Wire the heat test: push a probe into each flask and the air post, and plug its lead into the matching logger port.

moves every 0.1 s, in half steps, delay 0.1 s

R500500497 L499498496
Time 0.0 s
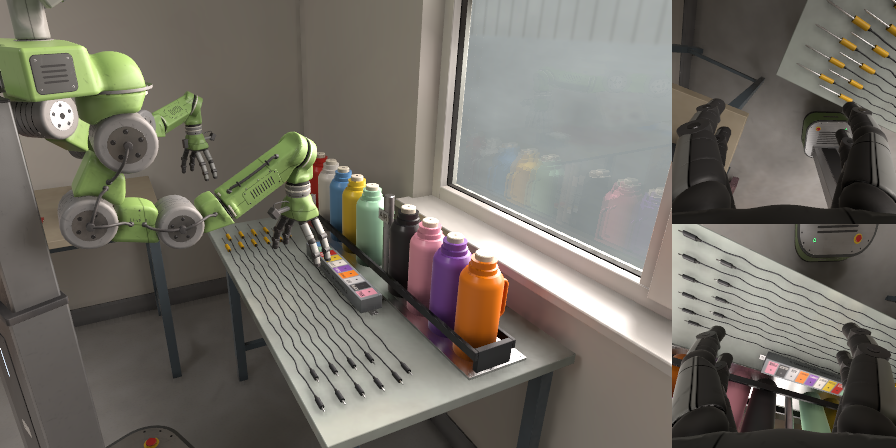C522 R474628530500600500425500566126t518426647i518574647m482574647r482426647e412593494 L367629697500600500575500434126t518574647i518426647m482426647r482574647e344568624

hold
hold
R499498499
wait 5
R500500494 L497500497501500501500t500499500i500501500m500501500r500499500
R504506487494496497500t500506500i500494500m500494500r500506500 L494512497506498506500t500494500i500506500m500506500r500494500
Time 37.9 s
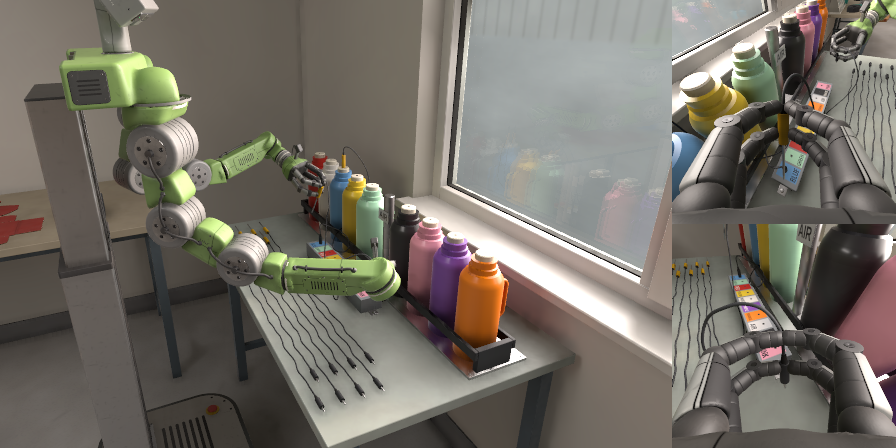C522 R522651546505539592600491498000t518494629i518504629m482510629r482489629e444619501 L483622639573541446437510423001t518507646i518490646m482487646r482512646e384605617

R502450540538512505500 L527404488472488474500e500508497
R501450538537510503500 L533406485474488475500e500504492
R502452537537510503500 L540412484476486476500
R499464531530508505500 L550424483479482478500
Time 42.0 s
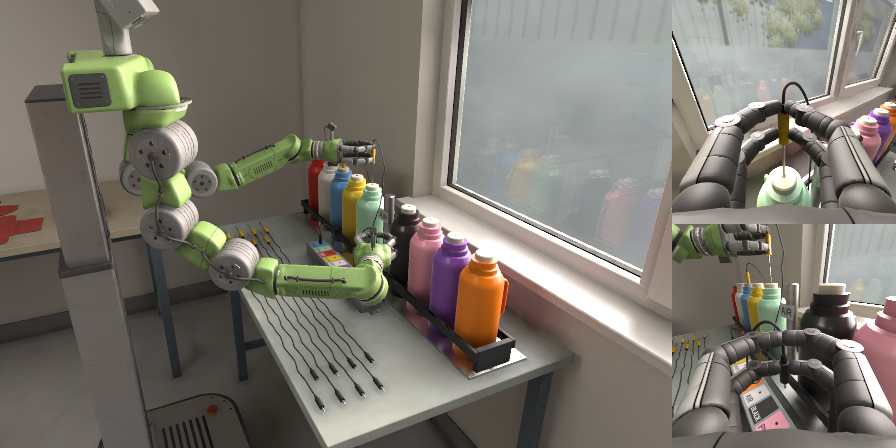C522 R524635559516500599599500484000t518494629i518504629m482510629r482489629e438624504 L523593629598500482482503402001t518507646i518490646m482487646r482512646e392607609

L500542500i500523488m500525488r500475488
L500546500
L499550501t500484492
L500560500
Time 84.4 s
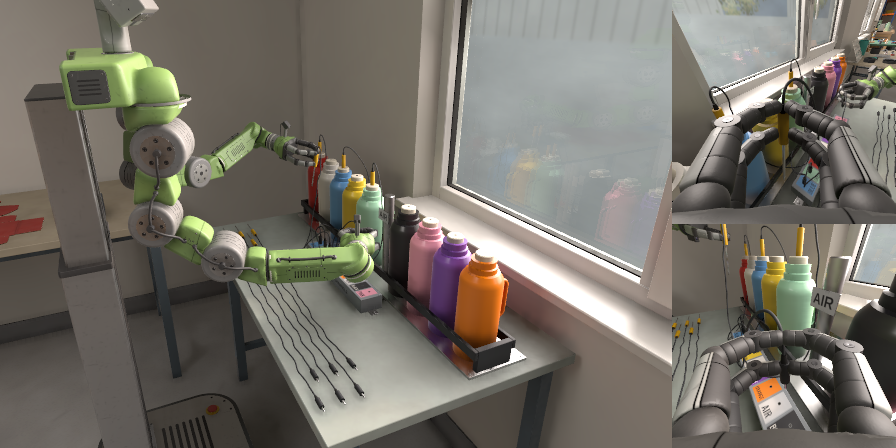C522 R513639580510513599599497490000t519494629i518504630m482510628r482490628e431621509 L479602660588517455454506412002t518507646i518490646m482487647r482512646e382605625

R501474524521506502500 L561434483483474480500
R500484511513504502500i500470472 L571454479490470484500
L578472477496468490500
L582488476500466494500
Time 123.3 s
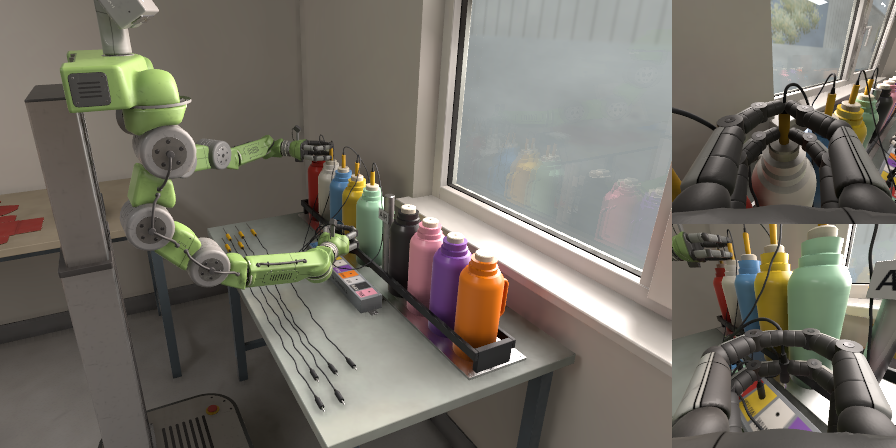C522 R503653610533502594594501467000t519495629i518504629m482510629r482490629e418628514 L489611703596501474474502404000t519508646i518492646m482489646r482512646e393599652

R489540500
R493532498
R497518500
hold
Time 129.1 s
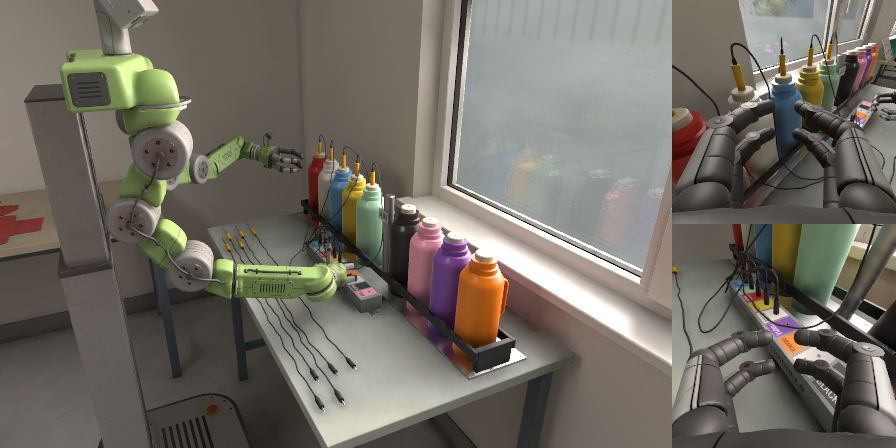C522 R497670577519538591598487485020t518482630i518518630m482518631r482482631e412627508 L460621691592520467465508407021t519519647i518482647m482482647r482519647e378607638

R503514425462484498500 L482568459522516526500
R503512425465484498500 L484568460524516527500
R504512427465484498500e523476498 L482564464524516527500e503508489
R504512424463484497500e516484499 L479562470521516527500e505506482
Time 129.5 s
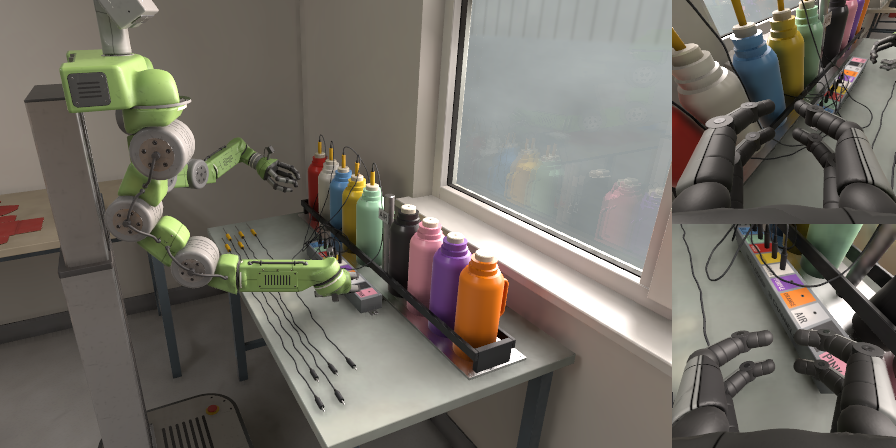C522 R498674561510561579599484500020t518482630i518518630m482518631r482482631e415624507 L456637682582543462453515413021t519519647i518482647m482482647r482519647e378610633

R504512424462484498500 L476558476522514526500
R504512424463486499500 L472556480522514526500
R506508422465486498500 L469548485522514526500
R504508421463484497500 L466546491524514527500
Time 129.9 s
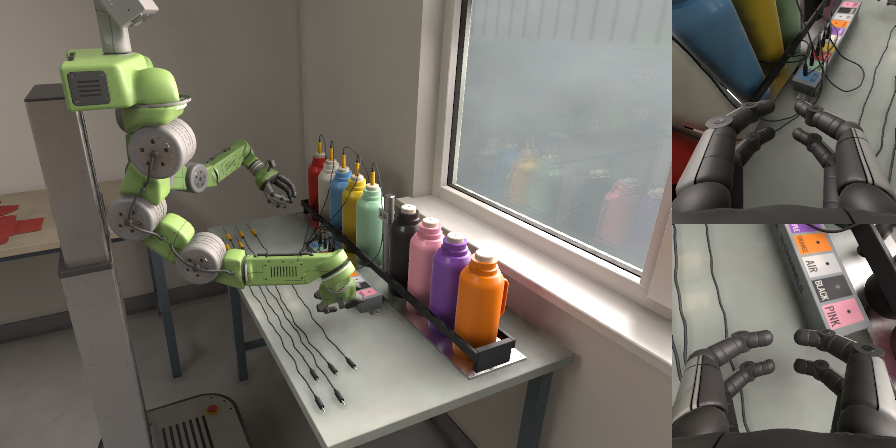C522 R498677544504579561598484514020t518482630i518518630m482518631r482482631e419621507 L451651677568564463440518422021t519519647i518482647m482482647r482519647e378612629

R504506421462484498500 L465542498524514527500
R507506421462484498500 L462540501521516527500
R507508421463484497500 L460536505522516526500
R506508419465484498500 L457534511522514526500
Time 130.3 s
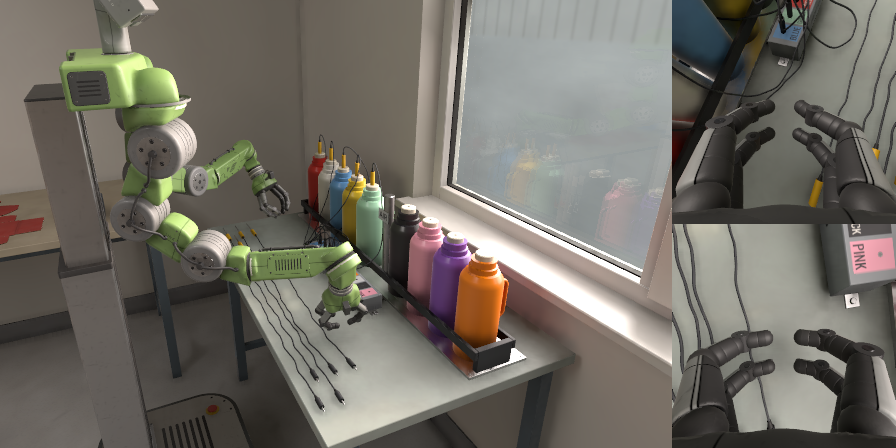C522 R500679526500593538595488529020t518482630i518518630m482518631r482482631e422619506 L443661676549581468428517432021t519519647i518482647m482482647r482519647e378613627

R504508421465486498500 L453532515522514526500
R504506421463486497500 L452530519524514527500
R504506432468486498500 L452528519524514527500
R504506449475488500500 L452528519522514526500
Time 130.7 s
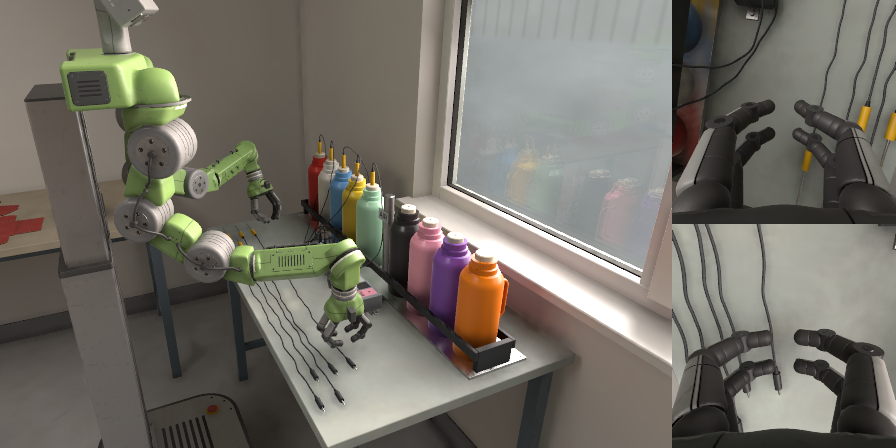C522 R501681508500599513591495541020t518482630i518518630m482518631r482482631e424620505 L432669680529593479419512443021t519519647i518482647m482482647r482519647e379615625

R502504468484494498500 L452528522522514526500
R500500486493498498500 L452528522522514526500
L457522516519512523500
L467516512517508517500
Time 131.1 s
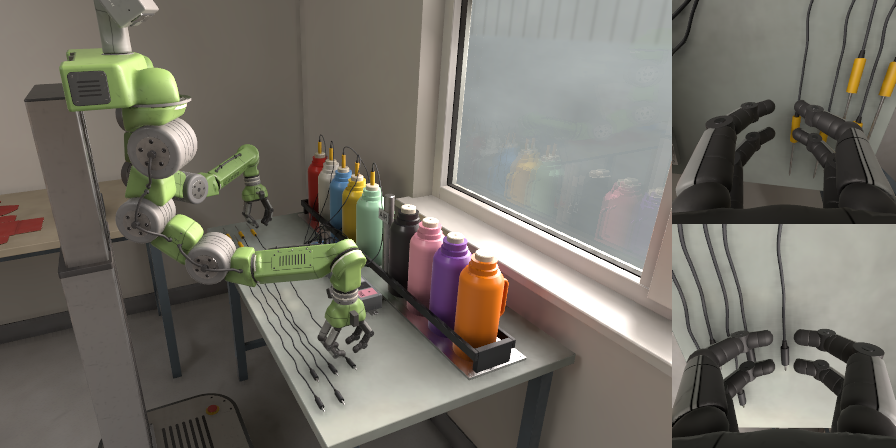C522 R502682500500600501589500546020t518482630i518518630m482518631r482482631e424621505 L421675685509599492412504454021t519519647i518482647m482482647r482519647e378618623

L480510508510506510500
L491504503
L497500500501500501500
L499500499
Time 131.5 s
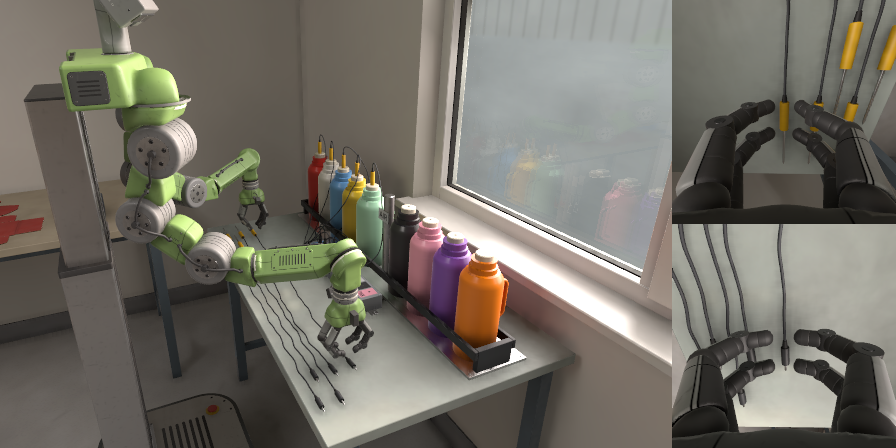C522 R502682500500600500589500546020t518482630i518518630m482518631r482482631e425621505 L416678687500600499409500458021t519519647i518482647m482482647r482519647e378620621

hold
hold
hold
L500500500
hold
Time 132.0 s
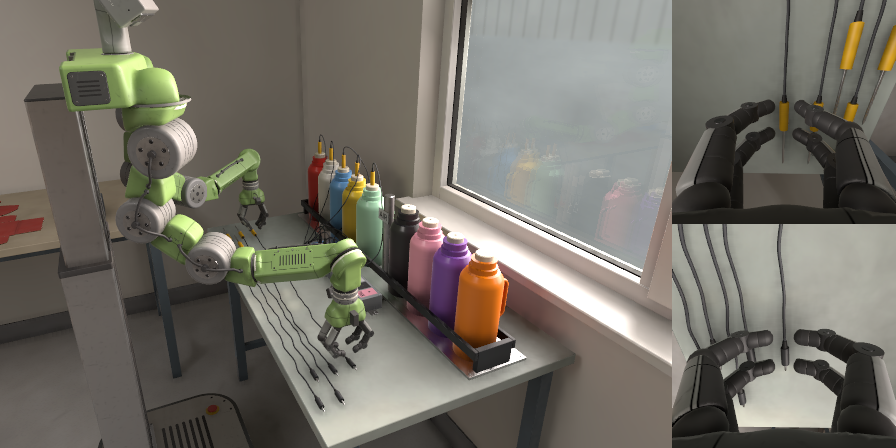C522 R502682500500600500589500546020t518482630i518518630m482518631r482482631e425621505 L416678687500600500409500458021t519519647i518482647m482482647r482519647e378620621

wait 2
R499500501 L497498500
R499500504 L496498504 B500499499
R497500508500498500500 L493498507 B500497498
R497498514 L490498510 B499495497
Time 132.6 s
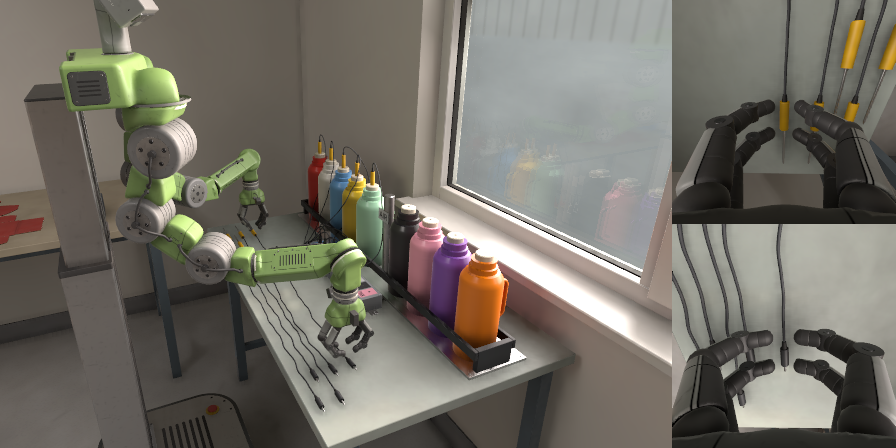C522 R502682501500600500589500546020t518482630i518518630m482518631r482482631e425621505 L416678688500600500409500458021t519519647i518482647m482482647r482519647e378620621

R498498516500498500500 L487498512500498500500 B499494496
R498500518 L484498515 B499493496
R497500525500498500500 L483498517500498500500 B499492495
R498500530500498500500 L480498519500496500500 B499491494
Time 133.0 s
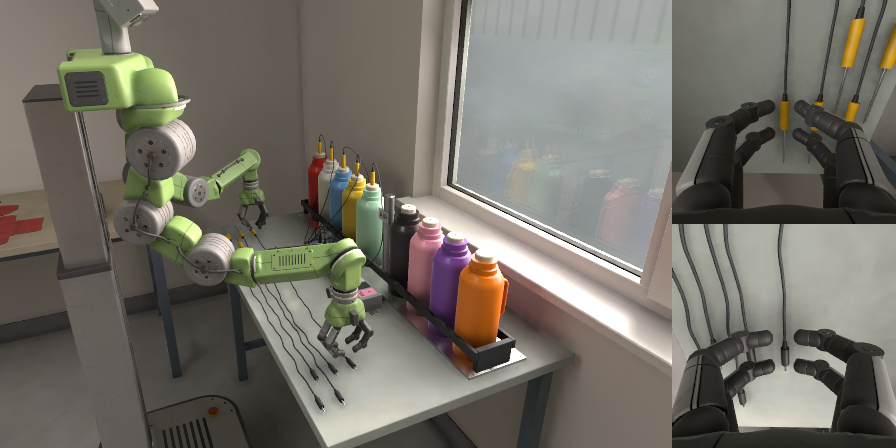C522 R501682501500600500589500546020t518482630i518518630m482518631r482482631e424620503 L416678688500600500409500458021t519519647i518482647m482482647r482519647e380620620

R498498532500496500500 L477498525 B499490493
R497498537 L474500528500496500500 B498488492
R496500540501496499500 L473498529 B498487491
R495500541501496499500 L473496529503496500500 B498486491
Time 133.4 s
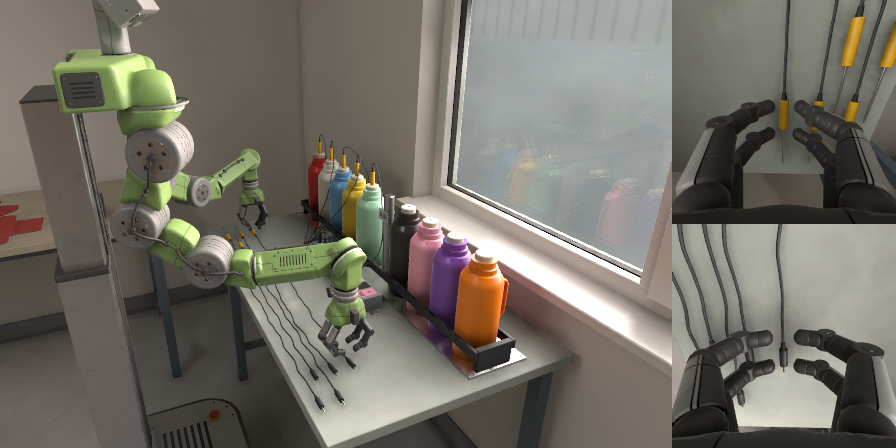C522 R502682501500600500589500546020t518482630i518518630m482518631r482482631e425620499 L416679688500600499409499457021t519519647i518482647m482482647r482519647e382619619

R495500544501496501500 L470496532503496500500 B498486491
R495500547501496501500 L468498533500496500500 B498485490
R495498549501496499500 L468498536500496500500 B498485489
R496500551501496499500 L465500536500496500500 B498484489
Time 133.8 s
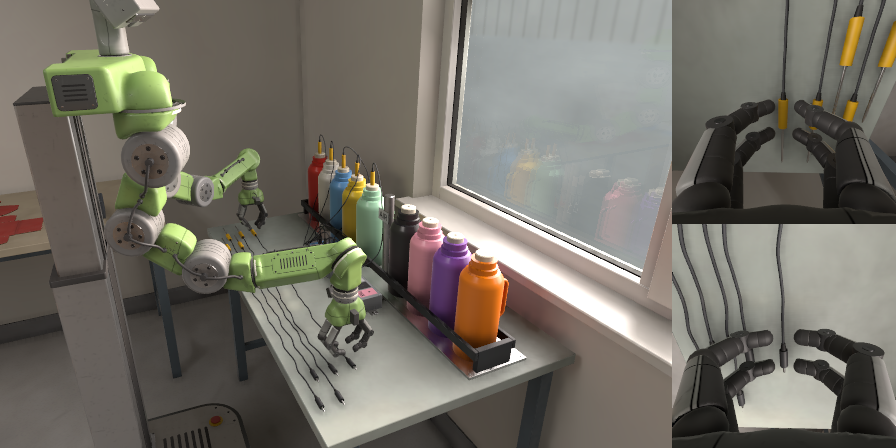C522 R502682501500600500588500547020t518482630i518518630m482518631r482482631e425620493 L416678688500600500409500458021t519519647i518482647m482482647r482519647e385618617

R496500551500494500500 L464498538501496501500 B498484489
R495498552 L464498538503494500500e495498527 B498483489
R495498552501496501500 L465496539501494499500e494498528 B497483489
R496498551503494500500 L465498536500496500500 B497483489
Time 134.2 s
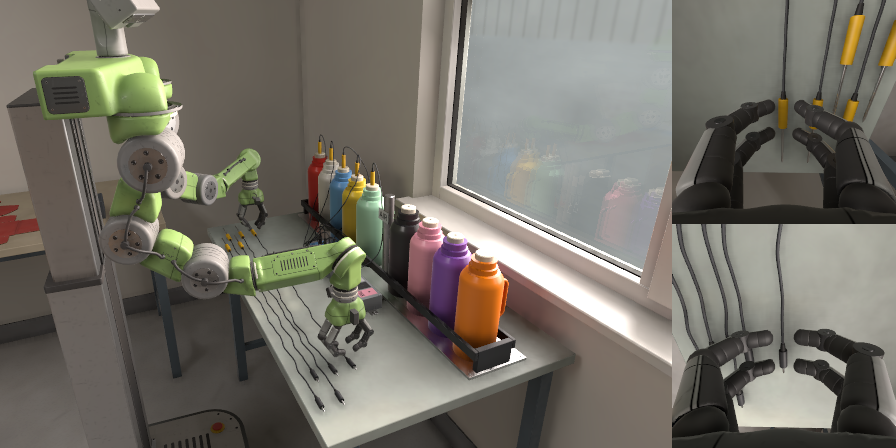C522 R502682502500600499588500547020t518482630i518518630m482518631r482482631e426620487 L416678688500600500410500457021t519519647i518482647m482482647r482519647e389617616

R496498551 L465496536501496501500 B498484489
R493500551500496500500 L465498536501496501500 B498484489
R495500549500496500500 L467498538500496500500 B498484489
R496500548501496499500 L467498535500496500500 B498485490
